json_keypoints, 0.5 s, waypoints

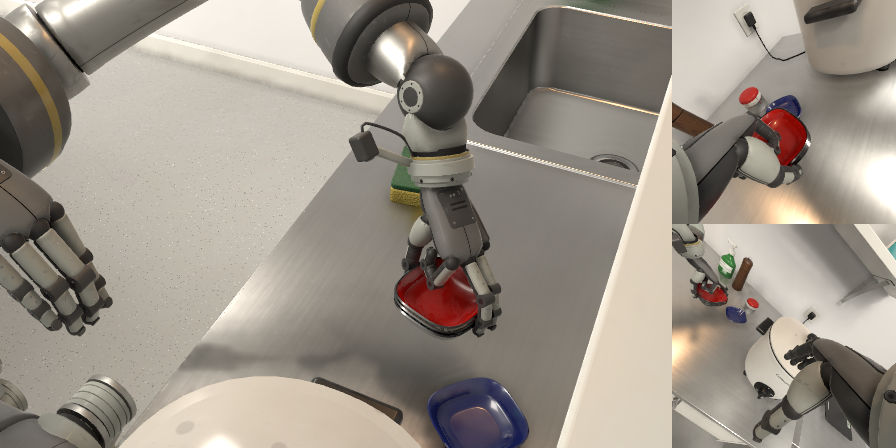R 501 -47 272, 0 0 -100, 100 0 0, 81, tips 13 -10 103, 18 89 104, 3 90 105, -11 90 102, -24 88 86. L 692 242 78, -25 -10 -96, -84 52 16, 38, tips 17 -24 105, 17 -35 53, 2 -115 88, -12 -115 84, -18 -32 46. Camera 855 -293 660, -33 67 -67, 90 44 0
{"right": {"points": [500.8, -47.0, 392.0, 450.6, -46.9, 272.0, 551.2, -47.0, 272.0], "thumb": [12.5, -10.3, 103.3], "index": [17.8, 89.0, 104.3], "middle": [3.3, 89.6, 105.3], "ring": [-10.6, 89.9, 102.2], "little": [-23.7, 87.8, 85.8]}, "left": {"points": [721.9, 253.6, 194.0, 668.0, 257.0, 82.9, 716.5, 226.7, 73.6], "thumb": [16.6, -24.4, 104.8], "index": [17.1, -35.0, 53.1], "middle": [2.3, -114.8, 87.9], "ring": [-12.1, -115.3, 84.0], "little": [-17.9, -31.8, 45.8]}}

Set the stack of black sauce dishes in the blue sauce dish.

{"right": {"points": [500.8, -47.0, 392.0, 450.5, -46.9, 272.0, 551.1, -47.0, 272.0]}, "left": {"points": [789.3, 183.0, 193.5, 746.1, 198.1, 80.5, 772.8, 164.8, 74.1], "thumb": [16.1, -40.9, 99.6], "index": [17.0, -35.0, 53.0], "middle": [3.3, -110.8, 90.1], "ring": [-10.6, -111.3, 87.2], "little": [-17.7, -31.2, 46.4]}}
